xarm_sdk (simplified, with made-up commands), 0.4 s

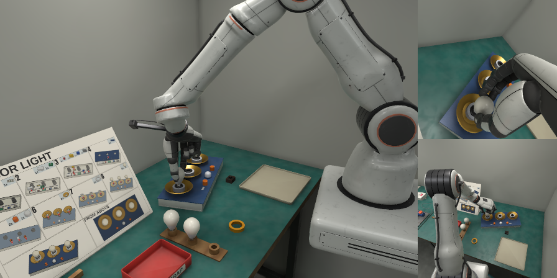R 636 -22 107, 1 0 -100, 31 -95 0, 35, tips 20 34 176, 34 89 178, 9 92 177, -14 58 84, -30 58 76. Base. Camera 151 775 594, 39 -84 -37, -91 -41 -1
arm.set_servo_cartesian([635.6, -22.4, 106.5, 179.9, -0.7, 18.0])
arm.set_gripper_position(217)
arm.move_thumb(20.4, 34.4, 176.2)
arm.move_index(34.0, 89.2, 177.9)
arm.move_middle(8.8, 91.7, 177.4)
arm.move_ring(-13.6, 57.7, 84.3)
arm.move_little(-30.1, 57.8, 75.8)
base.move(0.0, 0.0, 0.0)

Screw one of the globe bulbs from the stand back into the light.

arm.set_servo_cartesian([635.0, -23.4, 105.7, 179.9, -0.4, -27.2])
arm.set_gripper_position(123)
arm.move_thumb(22.8, 52.4, 172.1)
arm.move_index(32.1, 79.6, 175.0)
arm.move_middle(8.5, 84.0, 174.3)
arm.move_ring(-14.8, 59.0, 79.9)
arm.move_little(-30.1, 58.8, 73.1)
